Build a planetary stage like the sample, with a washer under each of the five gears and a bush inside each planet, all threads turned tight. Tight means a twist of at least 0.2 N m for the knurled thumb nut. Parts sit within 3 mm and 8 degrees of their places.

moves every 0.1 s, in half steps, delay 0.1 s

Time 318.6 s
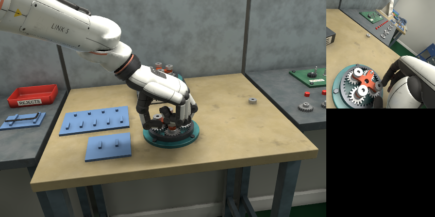C528 R497599406503600501599497511016t525541654i524595657m509562605r486557594l470556585e434500304

R539498520i500499500
R501500533i500501500
R488498541
R493500541
R477500523t506506500
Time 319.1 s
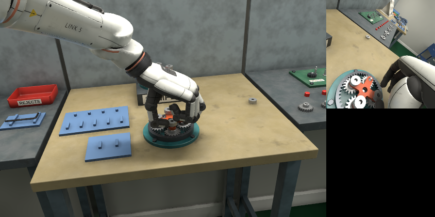C528 R503599412503600501599497512021t522535655i524593656m509562605r486557594l470556585e437503311

R456500500t504507499
R467498480t502503500
R493498469t501499500
R497500457
R492500455t498498500i500496499
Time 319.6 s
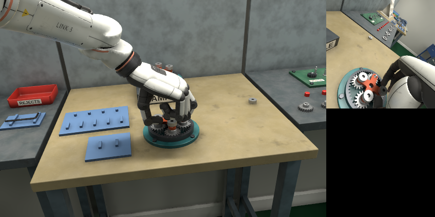C528 R498599410503600501599497511016t526542654i524596657m509562605r486557594l470556585e434501306

R522498475i500495499
R554498500
R537500521i500499500
R501498533i500501500
R490496538
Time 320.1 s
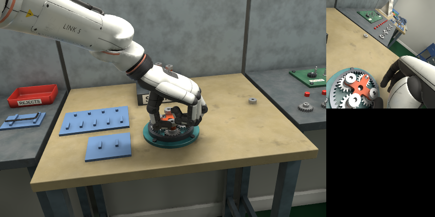C528 R504599407502600501599498511016t523540655i524592656m509562605r486557594l470556585e436501307

R494498537t504503500
R479500520t505505499
R461498500t503506499
R470498481t501502499
R493498469
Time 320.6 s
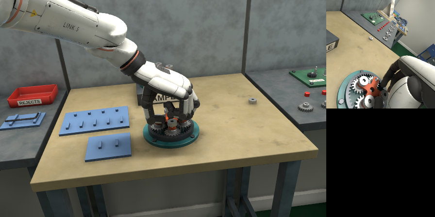C528 R499599413503600501599497511014t525542654i524593656m509562605r486557594l470556585e436502311

R499500459t499499500
R495500460t499499501i500496500
R522500475
R551498498i500496500
R534498520i500499500
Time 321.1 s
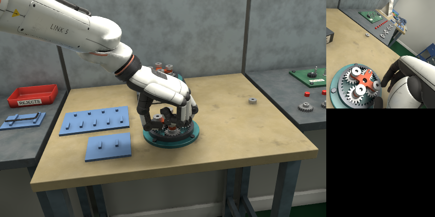C528 R500599406503600501599497511015t525541655i524593657m509562605r486557594l470556585e434500304

R498498532i500501500
R490496538t502501499
R494498537t505503499
R479498522
R461500500t504506498
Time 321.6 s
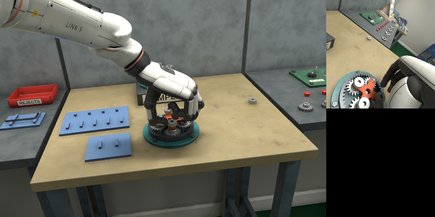C528 R503599413503600501599497512020t523536656i524593657m509562605r486557594l470556585e437503311

R470498481t501502499
R494498471
R499500459t499499501
R496500455i500496499
R522498475i500495498
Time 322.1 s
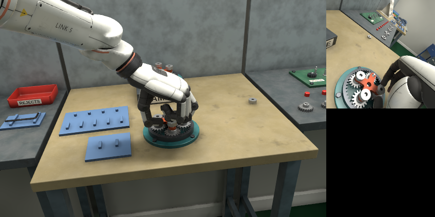C528 R498599407503600501599497511016t525541654i524596658m509562605r486557594l470556585e434500304

R551498498t499499500
R536500519i500500499
R501498533i500501500
R490496538
R492496538t506503500
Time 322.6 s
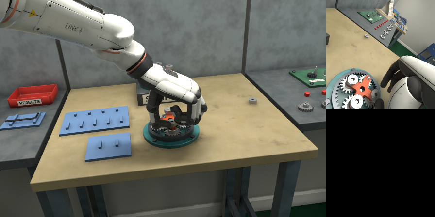C528 R504599409502600501599498511018t519538655i524592656m509562605r486557594l470556585e436502308

R479500522t506505499
R461500500t505506499
R472498481t501502499
R492498471
R497500459t499499501i500498500
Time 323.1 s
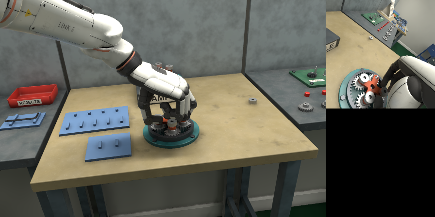C528 R498599413503600501599497511015t526542654i524595657m509562605r486557594l470556585e435502309

R496500455t499498501i500497500
R522500475t499499500i500496499
R551498498t499499500i500496499
R534498520i500499500
R500498531
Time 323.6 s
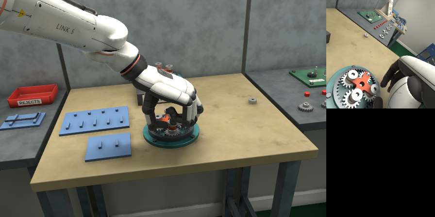C528 R503599406503600501599497511015t525541655i524592656m509562605r486557594l470556585e436501306

R490498538i500501500
R496498538t506503499
R503498524
Rt505507498
R502498499t502506498
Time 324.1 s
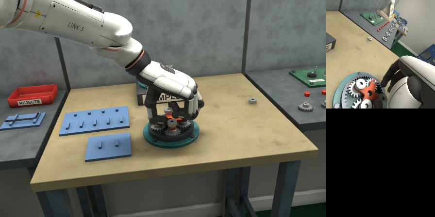C528 R503599414503600501599497511019t525537655i524593656m509562605r486557594l470556585e437503312

Rt501506498
R498498499
R477498498t500507499
R459498493t500506499
R470498481t500502500
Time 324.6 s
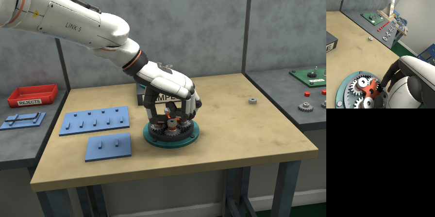C528 R499599413503600501599497511011t525545653i524593656m509562605r486557594l470556585e436502311

R492498471t500499500
R497500459t499497501
R493500458500498500500t499496501i500497499
R506502490501486496500t499496501i500495499
R521504525500472494500
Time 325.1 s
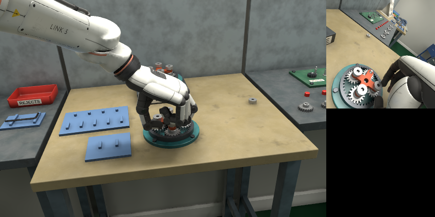C528 R498599406504600502599496514015t525542654i524595657m509562605r486557594l470556585e434500304

R520504528499468496500i500497499
R507500509501470498500
R501496498501468498500i500501500
R501496498502468499500
R500496500502470501500
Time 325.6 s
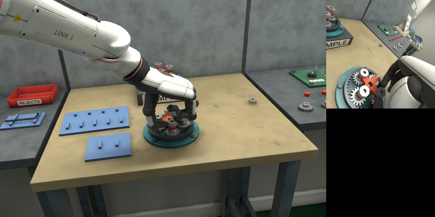C528 R501600411506600502590493542015t524541655i524592656m509562605r486557594l470556585e435500302

R499498498501468502500
R499498498500468500500
R502498499502472499500
R502498499502482499500
hold
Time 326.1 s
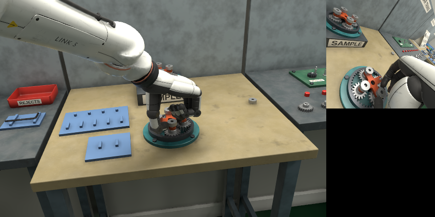C528 R501600411505600504575493566016t524541655i524593656m509562605r486557594l470556585e434499297

hold
Rt500503500i500498500
Rt500505500i500495500
hold
Rt500499500i501495500
Ri501495500
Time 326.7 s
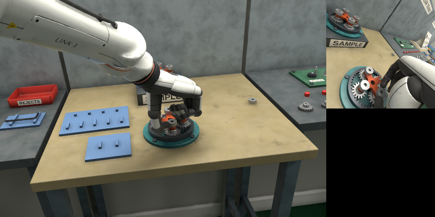C528 R501600411505600504574493566011t524543655i525589656m509562605r486557594l470556585e434499297

Ri501495500
R499500498t501509496i501493496m500500498r500501498l501500498
Rt502520492i503485491m500499495r500500496l501500496
R498500499500502500500t503527488i504478486r500500496
R498498499500510500500t503524489m500500495r500500496l501501496
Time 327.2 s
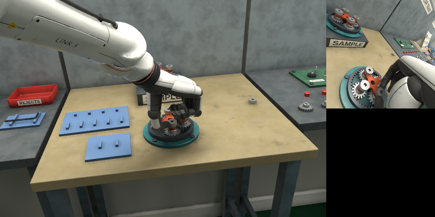C528 R501600411505600504575493566009t525544654i526585656m509562603r486557592l470556583e434499297

R499496498502518499500t503525489i502477488m500500495r500500496l501501496
R500496500502522499500r500500496
R500496500500524500500t506524489i498478488m500500496r500501496l500501497
R503498495498524501500m500500496r500501496l500501497
R503498495500524500500
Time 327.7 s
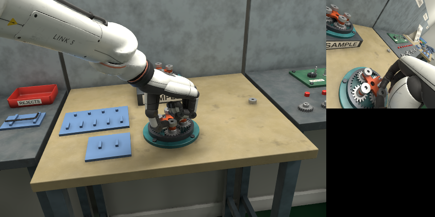C528 R501600411506600504584493554006t523546654i525585656m509561596r486557586l470557577e434499299

R501498496500524500500m500501496r499501496l500501497
R501498496500524500500
R501498496500524500500
R501498496500524500500m500502498r500502498l500501499
R502498493498524501500
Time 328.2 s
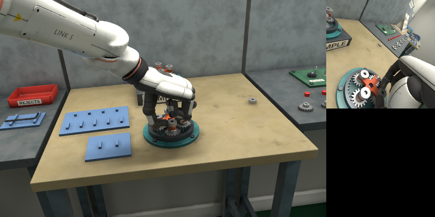C528 R501600412506600503594493532007t523546654i525585656m509563590r486558581l469559573e435500304

R502498493498524501500
R500498494500524500500t506525488r499502499
R500498494500524500500
R500498494500518500500
R500498494500512500500
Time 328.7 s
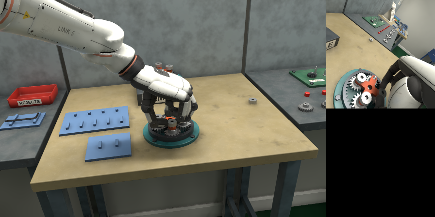C528 R501600411507600501599493512007t523546654i525585656m509564589r485561579l469559572e435502309

R500498494500510500500
R500498494500510500500
R500498492500510500500
R500498492500510500500
R500498494500510500500
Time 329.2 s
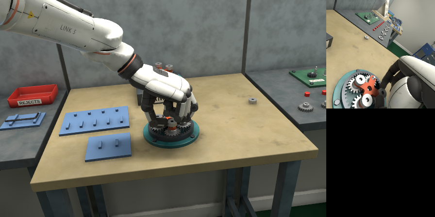C528 R501600411507600500600493505007t523546654i525585656m509564589r485561579l469559572e436503311

R500498494500510500500
R500498492500510500500
R500498494500510500500
R500498494500510500500
R500498494500510500500
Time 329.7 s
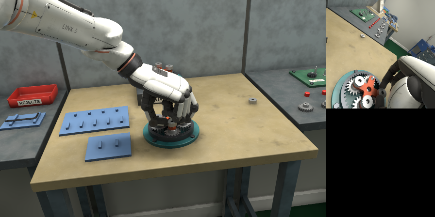C528 R501600411507600500600493498008t523546654i525585656m509564589r485561579l469559572e436503313

R500498494500516500500
R498498494500522500500
R498498494500516500500
hold
hold
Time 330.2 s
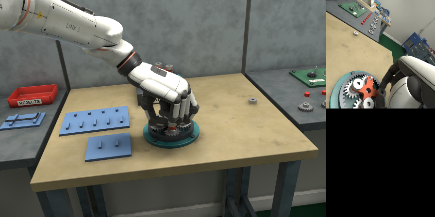C528 R501600411507600499599493486008t522546654i525585656m509564589r485561579l469559572e436505317

R499498498500500500500t508524488i505477486
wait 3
Rt505515494i503486493
Rt501503499i501497499
Rt500499500i500501500
Rt500499500i499501500
